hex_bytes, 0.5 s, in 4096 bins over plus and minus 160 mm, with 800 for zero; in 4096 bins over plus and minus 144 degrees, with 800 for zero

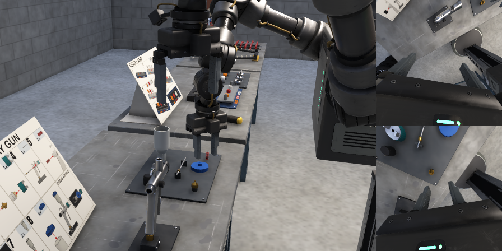R 61 496 1068, 1 100 0, 88 -1 47, 45. L 5 216 741, 0 100 0, 82 0 57, 110. Base. Camera 624, 1 36 93, 100 -2 0

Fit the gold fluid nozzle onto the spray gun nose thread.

887705AEA7FE7FF881970800800800800800800000800800800
